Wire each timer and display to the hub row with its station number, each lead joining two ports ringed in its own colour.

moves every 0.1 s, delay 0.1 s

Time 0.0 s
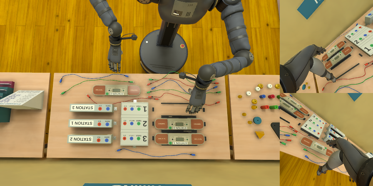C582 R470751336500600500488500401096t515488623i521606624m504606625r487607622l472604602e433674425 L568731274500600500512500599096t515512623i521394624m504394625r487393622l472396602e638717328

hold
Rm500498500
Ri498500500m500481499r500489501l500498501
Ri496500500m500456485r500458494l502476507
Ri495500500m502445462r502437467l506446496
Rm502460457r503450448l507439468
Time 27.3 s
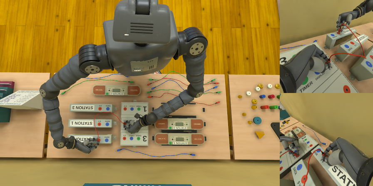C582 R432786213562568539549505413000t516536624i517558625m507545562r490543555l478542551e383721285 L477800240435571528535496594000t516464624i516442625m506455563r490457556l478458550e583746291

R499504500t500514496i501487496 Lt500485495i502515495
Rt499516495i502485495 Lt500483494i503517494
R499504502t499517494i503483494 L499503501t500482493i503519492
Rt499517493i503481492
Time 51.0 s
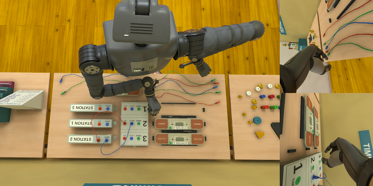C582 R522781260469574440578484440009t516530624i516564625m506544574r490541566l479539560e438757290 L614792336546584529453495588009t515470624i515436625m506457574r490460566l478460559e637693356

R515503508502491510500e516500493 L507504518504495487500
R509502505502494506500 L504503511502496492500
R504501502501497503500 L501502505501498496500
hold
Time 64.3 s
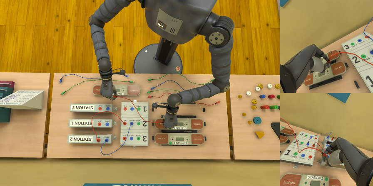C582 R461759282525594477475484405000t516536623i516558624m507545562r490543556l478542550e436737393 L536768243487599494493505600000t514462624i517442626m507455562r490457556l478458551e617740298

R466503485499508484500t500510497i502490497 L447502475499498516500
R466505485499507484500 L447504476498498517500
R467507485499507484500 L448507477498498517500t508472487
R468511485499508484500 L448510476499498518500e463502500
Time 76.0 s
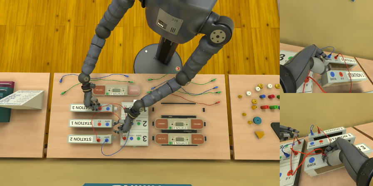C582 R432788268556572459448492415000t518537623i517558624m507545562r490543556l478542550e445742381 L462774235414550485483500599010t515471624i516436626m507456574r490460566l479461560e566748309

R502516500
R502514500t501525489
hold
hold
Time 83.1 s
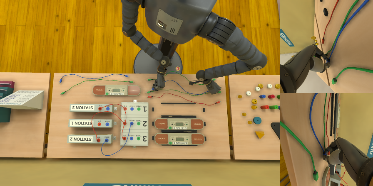C582 R528812306439571465549499413000t515540624i515560626m506544569r490540561l479540556e484760394 L642812306567571523467501594000t515462624i516441626m507456568r490460560l479460554e659720326

hold
R499502501m500500497r500501497l500501498 Lm500500497l500499498
R499500501 L498499502m500500497r499499499
R501496501m500500497l500501498e498500498 L496494502
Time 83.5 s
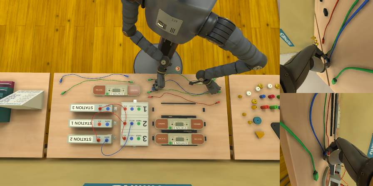C582 R528812306439571465549499413000t515540624i515560626m506544566r491541558l479540553e484760394 L642812306567571523467501594000t515462624i516442626m507456565r490459557l479460552e659720326

R502488500500501500500t503523490i505473488r499501499e499500498 L493485498500500501500
R503478498499502498500t502515494i503481493m500501498r499501499l500501499e500499499 L488476493499500502500t503480492i504525489m500499499r500499499l500499499
R499470497498504496500t501511496i502485495l500501499e497499501 L480468485499500505500t502488496i502517493
R492464494497506493500r500501499 L474464478498500507500r500499499
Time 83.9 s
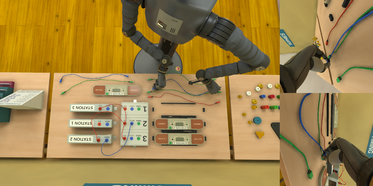C582 R529805306440572466547498412000t515539624i515560626m506545563r490542556l478541551e483760394 L638804304565573522467500594000t515462624i516442626m507455563r490458556l478459551e660717324

R484461491496508490500t502512496r500502499 L470465470497500509500t502486495i503518493r500499499
R477461489495510487500 L466468465496500511500t503486495i503515494
R473463487494512486500 L463472462496500511500i503515495
R470466487494513485500 L461475462496500511500e492504486
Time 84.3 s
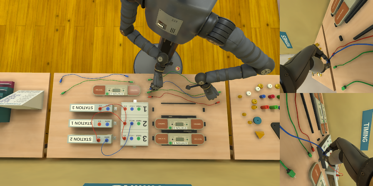C582 R521788302448579468534485407000t515538624i516560626m506545563r490543555l478542551e480760395 L623789290553583518467500594000t515464624i516442626m507455562r490457556l478458550e660711317

R470469487494513484500 L459478462496500512500t502486495e489510487
R470472487493513485500 L458480463495500512500e486517490
R470475487493513485500 L456482464495500512500e481523490
R470476487493513484500 L455483465496501512500
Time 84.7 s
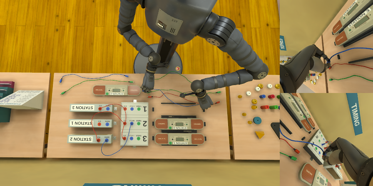C582 R508775296462587469509471405000t515538624i516560626m506545563r490543555l478542551e476759396 L604780273537592512467501594000t515463624i517442626m507455562r490457555l478458550e655716312

R469478487493513484500e493498499 L453485467496501512500
R469481487494513485500 L452486469495500512500
R469483487494513485500 L451487470495500512500t503485495i502517494
R470485488493513485500 L450488470495500512500t503482493i502520492
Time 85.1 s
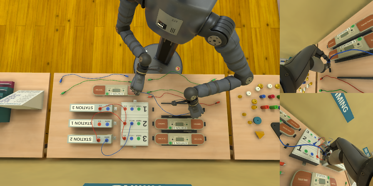C582 R495766290478592467482463409000t515538624i516560626m506545563r490543555l478542551e473758396 L583773258520598506467501594000t515463624i517442626m507455562r490457555l478458550e643728306

R470487488493513485500 L449489472495500513500t502484495i501517494
R470489488493512484500e491497495 L448490473495500513500e464514485
R470492488493512484500e483495494 L448492474495500513500t503481493i504520492
R469494488494513485500e491497494 L447493475494500514500t503479491i504523490
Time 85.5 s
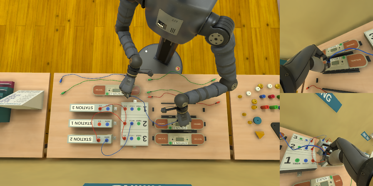C582 R483760284493591460456461419000t515538624i516560626m506545563r490543555l478542551e472758394 L559769245501600499467501594000t515463624i516442626m507455562r490457555l478458550e626736299

R469495488494513485500e501499495 L447495476494501515500t504476490i504526488
R471497488493513485500e502500496 L447498477494501516500t505474489i502528486
R472500488493513484500e493497495 L447500478494500516500t506471487i503531484
R470502488493513484500e491496495 L446503479494500517500i505530485
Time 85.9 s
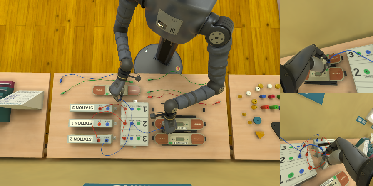C582 R470759279506587451433468434000t515538624i516560626m506545563r490543555l478542551e470757392 L534767234479597491468502595000t515463624i516443626m507455562r490457555l478458550e610741295

R469504488494513485500e499498495 L446506479493500518500
R470507488494513485500e497498494 L447510480493500518500
R472511488493513485500e493497495 L448514480493500518500
R473515489494512485500 L450519481493500518500
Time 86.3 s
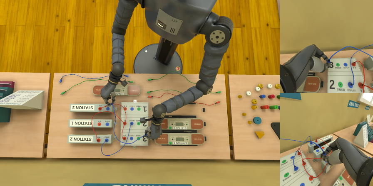C582 R457761273516579441415481452000t515538624i516560626m506545563r490543555l478542551e467756390 L509769224455587482467502594000t515463624i516443626m507455562r490457555l478458550e595743295

R476520491495510487500e501500497 L457524484493500517500
R482523493496508491500e495499499 L466528487495500514500
R489526496497505495500e497499501 L478532492497500510500
R494527498498503497500e503501502 L488534495497499506500
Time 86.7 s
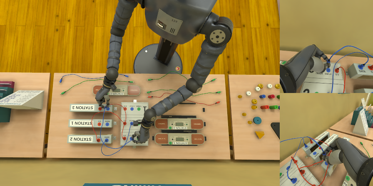C582 R447770268520571433407494465000t515538624i516560626m506545563r490543555l478542551e465755388 L490779217437574476467502594000t515463624i516443626m507455562r490457555l478458550e581745298

R498525500 L496532499
R500521500 L500527501500500501500
R501516500 L502520501t506474488i505527487
R501510501 L502513500t505482493i503519492
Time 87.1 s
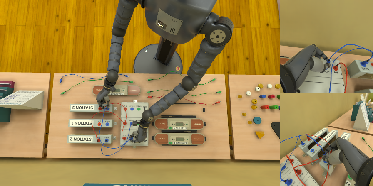C582 R447780268520570432406495467000t515538624i516560626m506545563r490543555l478542551e467756389 L488792216434571475467503594000t515463624i516443626m507455562r490457555l478458550e574746301

R500504501 L501506500t505486495i502514494
R500501500 Lt503486495
L500500500
R500500500
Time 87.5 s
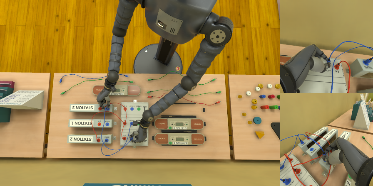C582 R447782268520570432406495467000t515538624i516560626m506545563r490543555l478542551e468756389 L488794216434571475467503594000t518463624i516442626m507455562r490457555l478458550e573746302

hold
hold
R500502500502500498500 L501503501496500498500t500487496i503516495
R501504499503500496500 L501506501493500496500
R501504499502500497500 L501506501495500497500
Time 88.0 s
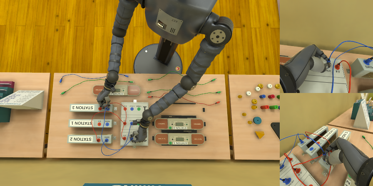C582 R447783268522571433406497467000t515538624i516560626m506545563r490543555l478542551e468756389 L489795216435571472467507594000t517463624i516442626m507455562r490457555l478458550e573746302

R500504500 L501504500
R500504500 L501505500
R500505501 L500505500t501485495
R500506501 L500505500
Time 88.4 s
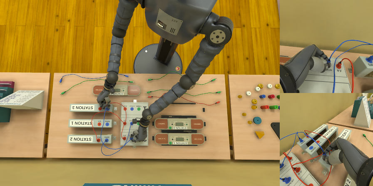C582 R447785268523571434406500467000t515538624i516560626m506545563r490543555l478542551e468756388 L489797216437571470467510594000t517464625i517442626m507455562r490457555l478458550e572747303

R500506500 L500506500
R500506500t501517494i503483494 L500506500t500482494i502518493
Rt502520492i504480492 L500505500t501480492i503521491
Rt502522491i504477491 Lt501477490i504524489
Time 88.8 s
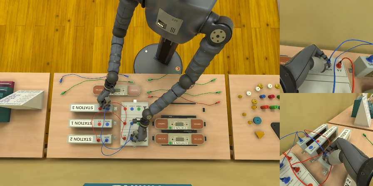C582 R447786268523571433406499467000t516539624i516560626m506545563r490543555l478542551e468756388 L489798216436571470467511594000t517463624i516442626m507455562r490457555l478458550e571746303

Rt502525489i504474488 Lt501475489i505526488
Rt502527487i502472486 Lt501472487i505529486
Rt503528486i502471485 Lt501471487i506530485
hold
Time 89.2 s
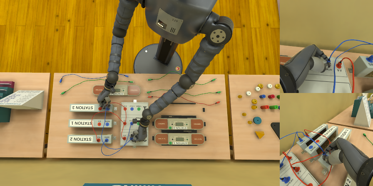C582 R447786268523571433406499467000t515539624i517559626m506545563r490543555l478542551e468756388 L489798216436571470467511594000t517463624i516442626m507455562r490457555l478458550e571746303

Rt504528487
L500505500
R500506500500500501500e497499501 L500507501499500499500
R501508500500500502500e496499502 L500509501498500499500
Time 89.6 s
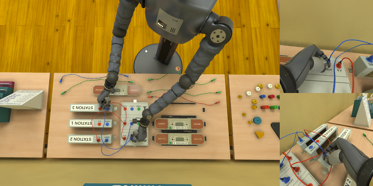C582 R447786268523571433406499467000t515539624i517559626m506545563r490543555l478542551e468756388 L489798216436571469467511594000t517463624i516443626m507455562r490457555l478458550e571746303

R501510500500500502500e497500502 L500511502498500499500
R502511500500500503500e499500502 L499510501498500498500
R502511500500500503500 L500512502498500498500
R502513500500500502500 L500514502498500498500
